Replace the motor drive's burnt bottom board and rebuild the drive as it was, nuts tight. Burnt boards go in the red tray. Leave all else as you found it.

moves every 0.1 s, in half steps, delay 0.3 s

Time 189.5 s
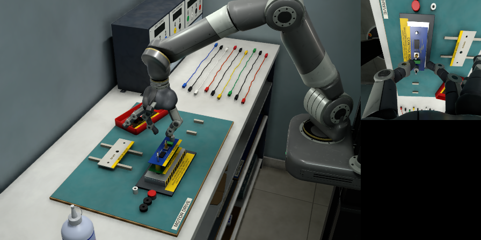C534 R483703539500600500407500537027t500474676i530624658m500524678r470624658e570589520

R443512420
R448526427
R458554443
R469580460
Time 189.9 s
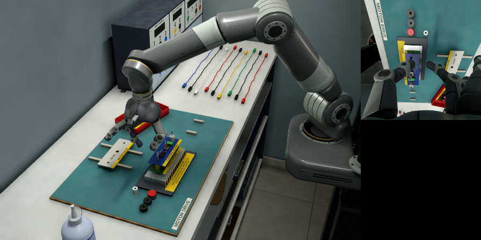C534 R469704518501600500407501537027t500474676i530624657m500524678r470622659e560598512

R483592479
R494590492e473536484
R500570500
R501544502
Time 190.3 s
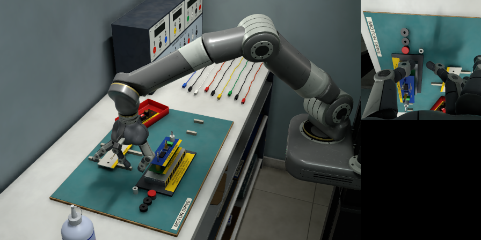C534 R461720508501600500407501537027t500474676i530624657m500524678r470622659e550609506

R501520502
hold
hold
hold
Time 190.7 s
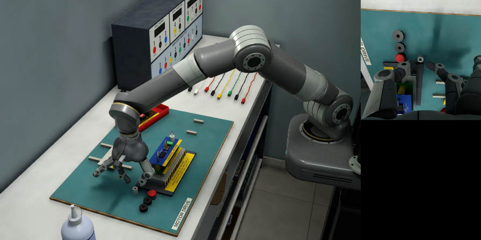C534 R461731508501600500407501537027t500474676i530624657m500524678r470622659e547613505

hold
R500516500
R500532500t500505499m500496500
R500538500500498500500t500506499
R499534502t500506500m500496500
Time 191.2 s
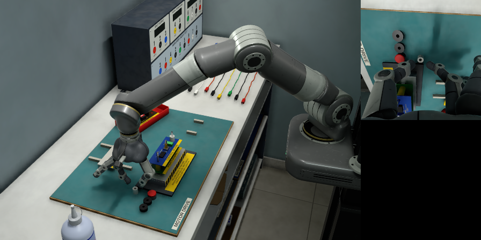C534 R461731508500600500407500537027t500474676i530624657m500524678r470622659e547613505

R501520502t500505500m500495500
Rt500504500
Rt500504500m500495500
Rt500502499i500500501m500497499r500502498
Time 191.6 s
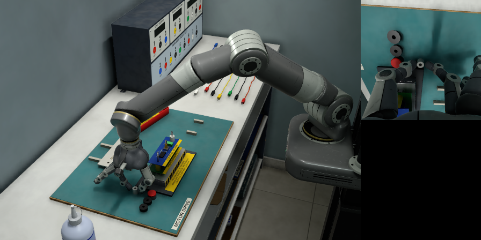C534 R461738508500600500407500536019t500478676i530624657m500520678r470622659e544616505

Rt500505498i500497503m500492497r500499500
Rt500507497i500493506m500488495r500495504
R500498500i500493506r500493506
R500484500t500508497i500492506r500494505
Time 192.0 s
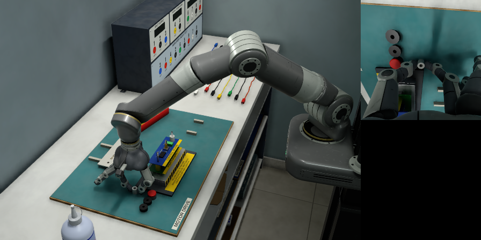C534 R461739508500600500407500536015t500480676i530625657m500518678r470622660e544616505

R500466500i500492506r500495503
R502440501i500492506m500488496r500495503
R502420501i500492505
R501408502i500492505
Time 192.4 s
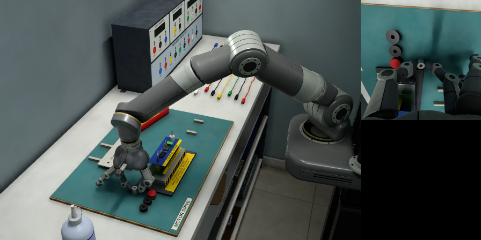C534 R461738508500600500407500536013t500481676i530617663m500517678r470614666e545616505

R505402505i500492505r500504497
R516404511i500492505r500505497
R530412521
R545436533
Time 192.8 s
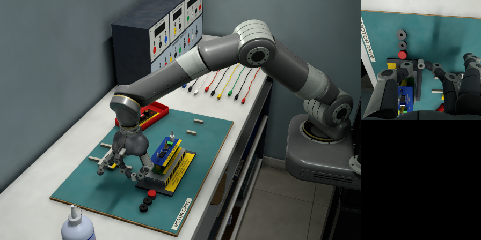C534 R462721508500600500407500536013t500481675i530607670m500517678r470603673e550608506

R559466543
R561490544
R553504540
R540514530
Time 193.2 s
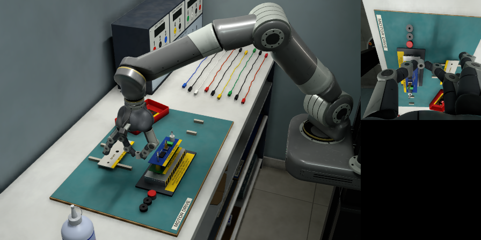C534 R469702514499600500407500536013t500481675i530600675m500517678r470607671e563596512

R524518517e509494498
R510514507
hold
hold
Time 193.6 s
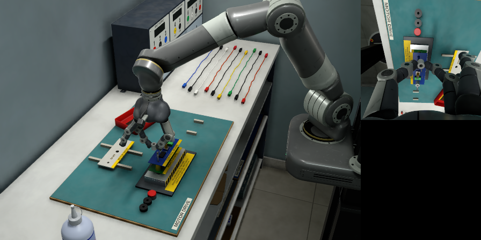C534 R479702521499600500407500536013t500481675i530599675m500517678r470608670e569591514

R501500502500502500500
hold
hold
hold
